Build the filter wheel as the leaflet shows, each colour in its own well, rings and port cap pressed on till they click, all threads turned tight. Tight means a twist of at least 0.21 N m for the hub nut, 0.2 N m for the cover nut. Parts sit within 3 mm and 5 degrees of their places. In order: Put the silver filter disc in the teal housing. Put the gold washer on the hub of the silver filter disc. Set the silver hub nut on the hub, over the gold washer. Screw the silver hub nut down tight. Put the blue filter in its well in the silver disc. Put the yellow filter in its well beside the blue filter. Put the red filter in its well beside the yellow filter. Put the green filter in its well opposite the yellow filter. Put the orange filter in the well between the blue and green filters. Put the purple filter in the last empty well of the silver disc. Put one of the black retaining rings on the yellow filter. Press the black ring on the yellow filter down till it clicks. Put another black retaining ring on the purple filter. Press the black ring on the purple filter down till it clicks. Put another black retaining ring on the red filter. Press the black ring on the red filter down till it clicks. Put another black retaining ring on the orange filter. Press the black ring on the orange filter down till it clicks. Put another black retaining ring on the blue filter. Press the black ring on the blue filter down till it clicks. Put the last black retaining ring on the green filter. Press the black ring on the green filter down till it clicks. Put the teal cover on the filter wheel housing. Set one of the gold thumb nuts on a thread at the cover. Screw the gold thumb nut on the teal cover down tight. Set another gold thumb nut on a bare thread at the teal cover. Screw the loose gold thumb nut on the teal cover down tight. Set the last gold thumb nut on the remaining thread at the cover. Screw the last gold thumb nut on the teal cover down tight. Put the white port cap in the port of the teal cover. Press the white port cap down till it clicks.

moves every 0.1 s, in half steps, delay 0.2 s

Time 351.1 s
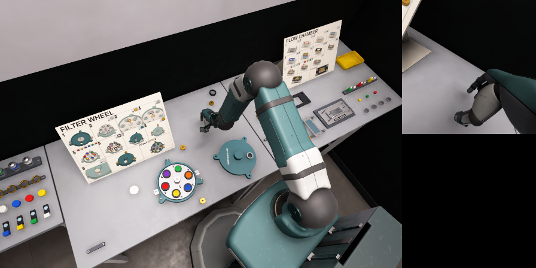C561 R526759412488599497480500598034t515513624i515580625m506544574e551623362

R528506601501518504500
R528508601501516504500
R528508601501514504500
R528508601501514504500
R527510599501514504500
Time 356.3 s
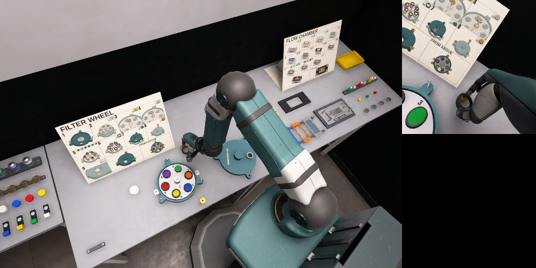C561 R501760367484598492454500589021t515521624i515570625m507545563e526621346

R476508447500486500500
R483506466500492500500t501507499i501493499
R491502482498496501500t500504499i500496499m500500501
R495502491m500500502
R497500497m500499503
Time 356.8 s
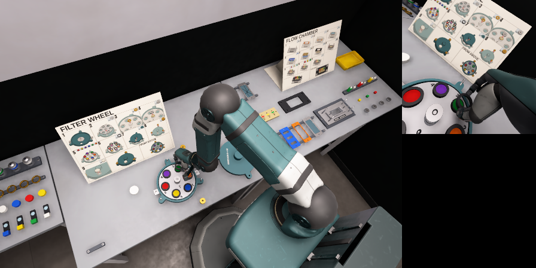C561 R495761352485598489443500582021t516521624i515570626m507545563e519622339

hold
R500500500
hold
hold
R499508503
R499516503
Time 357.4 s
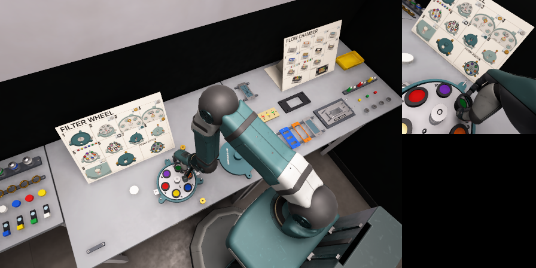C561 R495762352485598489443501582021t515521624i515571625m507544566e519622339

R499520503
R501518502t501504500i501496500m500500501
R501514502t500501500i500499500
R500512500t500499500i500501500m500500499
Rt500497500i500503500m500500499
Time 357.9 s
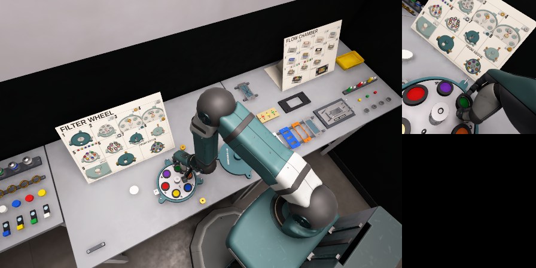C561 R495766352485598489443501582022t515521624i515571626m507544566e518627340

Rt500495500i500505500
hold
Rt500499500i500505500m500500502
Ri500505500
Rt500501500i500506500
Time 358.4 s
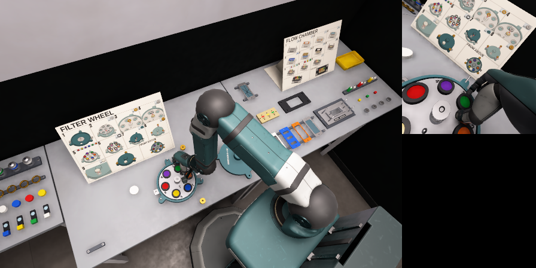C561 R495767352485598489443501582028t515516624i515574625m507544566e518628340

R501498502
R501490502502498499500i499506500
R501482502i499503500m500500501
R499482498503494497500i500499500m500500504
R499488496504490494500t500506500i501494500m500500507
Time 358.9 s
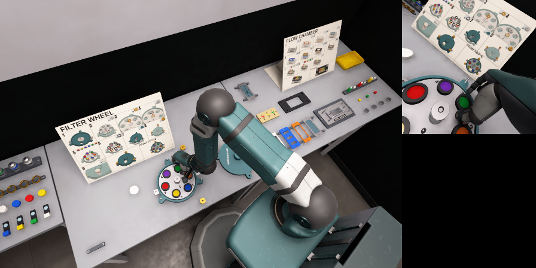C561 R495764352486598490442500581030t515516624i514580625m507544568e518626340

R497494499504488494500t500512500i501488500
R497496499504488494500i500488500
R497498499504488494500t500503500i500494500
R499500498504488494500t500503499i500496499m500500499
R499500498504488494500t500502500i500496500m499500500
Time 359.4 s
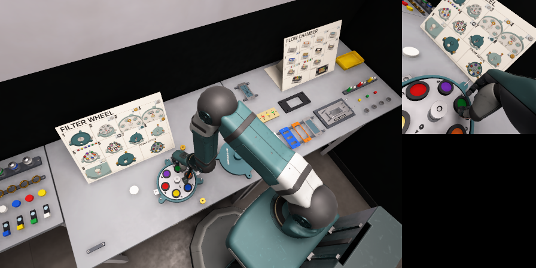C561 R494763352492599493434500575014t515527624i515568625m507544574e518623339

R499500498504488494500
R499502498505490496500t500499500i500500501m500500501
R498502501505490496500t500503499i500496499m501500500
R498502501505490496500t500499500i500499500m500500501
R499504498505492496500t500503500i500495499m500500499
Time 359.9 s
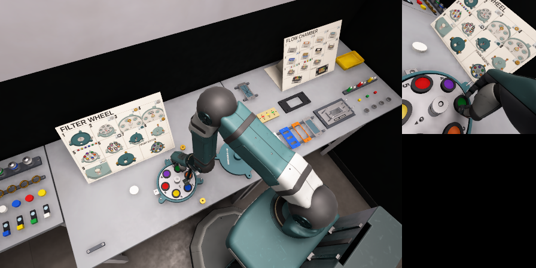C561 R494763352498600498426500567010t515529624i515564625m507544574e518623338

R499504498503494497500t500506499i501493498m500500497
R500504500501496497500t500510498i501490497
R500506500502498499500t500499501i500503501m500500501
R500508500i499507502
R500508500
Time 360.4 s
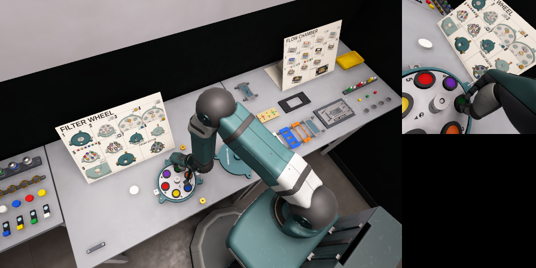C561 R494765352500600500423500564000t515536623i516557624m507543573e517624338

R500512500t500492502i499509502
R500516500t499491502i498510502
R502518499t499489502i498512503
Rt500488502i498514503
R501516497t500487503i498515504
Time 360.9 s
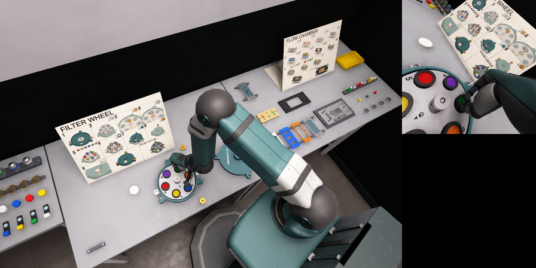C561 R494765352499600500423499564000t515536623i516556623m506544574e517625338

Rt500485503i498517504
Rt500484503i497519504
R501514497t500477503i497526503
R501500497t500469502i497534502
R506484498t500472502i497532502
R525472504502500495500t501462498i500535498
R547460513506498494500t500492499i501504499
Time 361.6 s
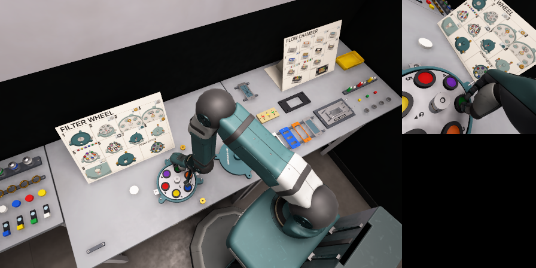C561 R495764352500600500423500564035t515514625i514584626m506544574e517623338

R573466518510498492500t500503499i502494500
R591476522513498489500t500511500i501487501
R598486524517494488500t500508500
R602492523520492484500
R604496524522492484500
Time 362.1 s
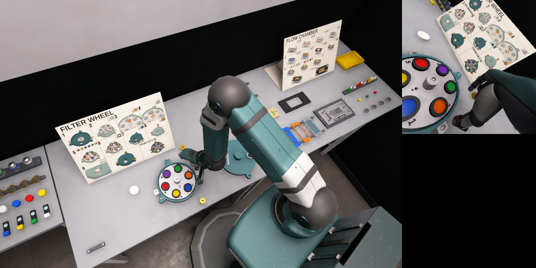C561 R512756356507599509422500562039t515509624i515584625m506544574e528616345

R604500524524492483500
R604504524525494480500
R604506524527496480500
R602508525527500482500
R598510524525504482500
